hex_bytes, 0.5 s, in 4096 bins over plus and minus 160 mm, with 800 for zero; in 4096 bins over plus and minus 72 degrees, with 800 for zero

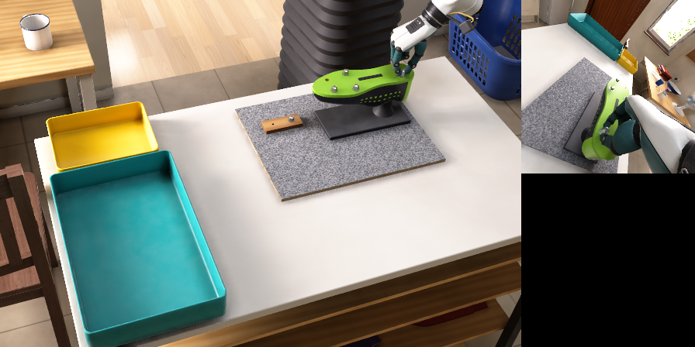R 396 1083 1445, 0 100 -1, -96 0 -28, 1, tips 13 35 124, 16 58 125, 7 45 63, -10 43 56, -22 42 51. Base. Camera 2097, 3 71 70, 100 -4 0

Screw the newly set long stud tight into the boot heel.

80580280480480448FDF47F776680E7F189680F7F47F185C8027F28507F77F1838800800800
